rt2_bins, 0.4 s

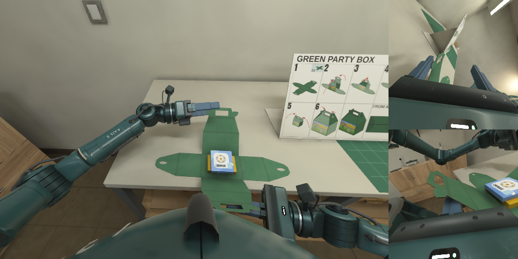R 239 -83 918, 20 97 -12, 98 -20 1, 0. L 513 -43 996, 19 -98 0, -65 -12 75, 90. Base. Head 2 45. Camera 111 3 1300, 71 2 -71, 3 -100 0

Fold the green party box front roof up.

0 143 128 142 128 128 128 254 100 126 139 141 88 99 22 128 128 128 128 128
